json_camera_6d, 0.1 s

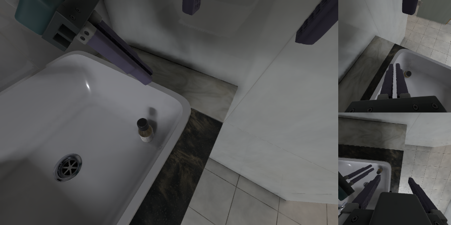R 60 -80 97, 0 52 85, 86 44 -27, 80. L -42 -66 221, 59 41 70, 3 86 -52, 6. Camera 319, 0 -52 -85
{"right": {"position": [0.060, -0.080, 0.097], "rotation": [0.510, -0.733, 0.449, 0.860, 0.436, -0.265], "gripper": 0.080}, "left": {"position": [-0.042, -0.066, 0.221], "rotation": [0.810, -0.321, -0.491, 0.026, 0.856, -0.517], "gripper": 0.006}}

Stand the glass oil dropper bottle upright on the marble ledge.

{"right": {"position": [0.060, -0.080, 0.097], "rotation": [0.511, -0.734, 0.448, 0.860, 0.436, -0.266], "gripper": 0.080}, "left": {"position": [-0.059, -0.035, 0.224], "rotation": [0.774, -0.429, -0.466, 0.165, 0.847, -0.506], "gripper": 0.046}}
